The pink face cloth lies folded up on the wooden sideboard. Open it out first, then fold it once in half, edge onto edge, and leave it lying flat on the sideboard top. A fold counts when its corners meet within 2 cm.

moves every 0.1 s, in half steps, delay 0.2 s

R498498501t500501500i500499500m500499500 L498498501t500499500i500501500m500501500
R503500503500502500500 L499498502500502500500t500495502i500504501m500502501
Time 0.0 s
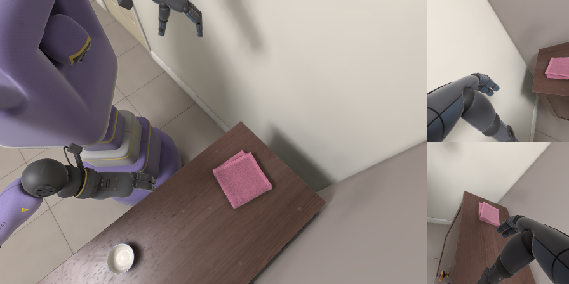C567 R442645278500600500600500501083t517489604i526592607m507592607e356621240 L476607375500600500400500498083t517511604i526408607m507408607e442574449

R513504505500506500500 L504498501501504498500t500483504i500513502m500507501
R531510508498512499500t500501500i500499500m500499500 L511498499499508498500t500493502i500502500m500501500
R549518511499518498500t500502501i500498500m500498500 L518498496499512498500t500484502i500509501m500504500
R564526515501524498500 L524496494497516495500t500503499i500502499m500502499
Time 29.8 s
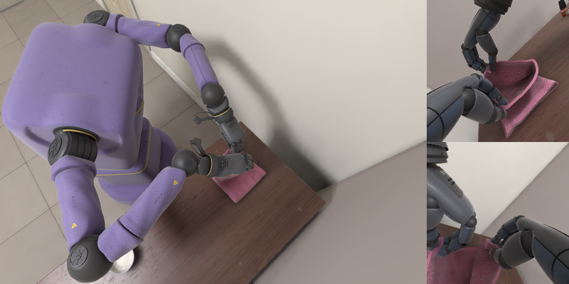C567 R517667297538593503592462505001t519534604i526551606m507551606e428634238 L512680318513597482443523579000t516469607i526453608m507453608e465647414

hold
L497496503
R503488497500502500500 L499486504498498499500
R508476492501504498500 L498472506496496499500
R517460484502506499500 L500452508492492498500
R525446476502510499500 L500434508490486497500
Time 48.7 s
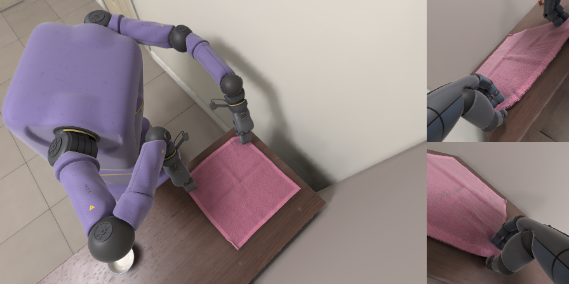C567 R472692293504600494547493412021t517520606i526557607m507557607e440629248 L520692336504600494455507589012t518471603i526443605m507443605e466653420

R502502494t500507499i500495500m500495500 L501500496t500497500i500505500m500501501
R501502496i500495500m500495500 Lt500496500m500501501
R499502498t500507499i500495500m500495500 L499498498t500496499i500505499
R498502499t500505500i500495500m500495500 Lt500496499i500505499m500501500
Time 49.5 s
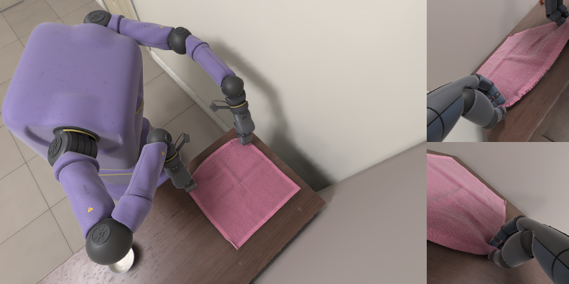C567 R472691292504600493547492412003t517529607i526548608m507548608e438629246 L521692334504600494455507589003t518467603i526449605m507449605e465653417

Rt501515495i500491495m500494497
R498498501t501519494i500489495m500493497 L498494501t500494498
R498490499499498502500 L498486499500496500500m500502500
R501478496500496500500 L501476498500494500500
R503468495500494500500 L503464497498492499500
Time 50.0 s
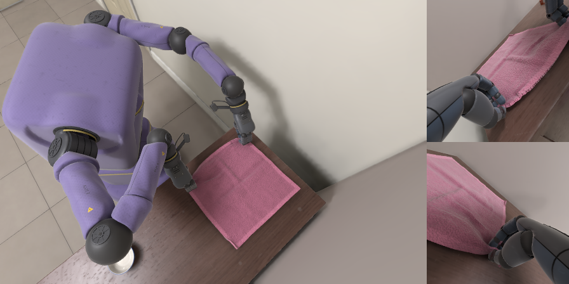C567 R473691291503600493547492412001t516530606i526546607m507546607e438629246 L521692334504600494454507589001t518466603i526450605m507450605e465652417

R503464495500492500500 L503460495498492499500i500506498m500502500
R503466495498494499500 L503462495499492498500
R503472497498496499500 L501472496t500494498
R502480499 L500478500500496500500
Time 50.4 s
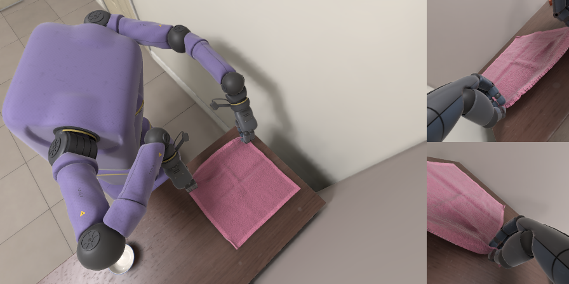C567 R474685290504600493552492415001t516530606i526546607m507546607e435628244 L522685333504600493449508586000t518466604i526450605m507450605e465649415

R500488500500498500500 Lt500493498m500502499
hold
Li500506498
hold
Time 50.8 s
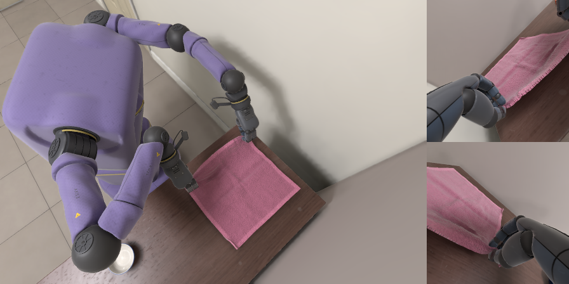C567 R474682289504600493553492416001t516530606i526546607m507546607e433627243 L523682332504600493447508584000t518466604i526450605m507450605e465647414

hold
R498486501499498498500 L495486503
R497472503 L495470503498498499500m500503499
R495450505497496497500e491474504 L495448505498496499500
R497430505493494496500 L494430509498496499500e499454498
R494412507491492494500 L492414508499494498500i500507497e495440497
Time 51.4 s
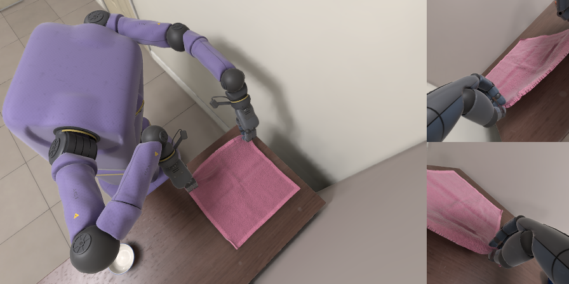C567 R474680289505600492554491416001t516530606i526546607m507546607e432626243 L523679332505600493447509584000t518466604i526450606m507450606e465645414

R494402507491490494500 L494402509499494498500t500492497e487438495
R494396507491490494500 L492398508498494499500e485446488
R494398507491490494500e477458510 L492398508500494500500
R494408507491490494500e474456512 L492410508500494500500
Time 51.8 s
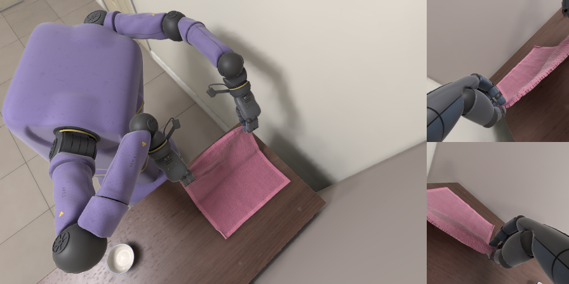C567 R474662290509599488558484420000t516530606i526546607m507546607e428618244 L522662333506600492443510582000t518466604i526451606m507451606e463633415

R495422505493492494500e476462512 L492422506498494499500
R495442505495494497500e483472510 L494444507498496499500
R497462505e492484506 L495464505
R497482503e499494504 L497482503
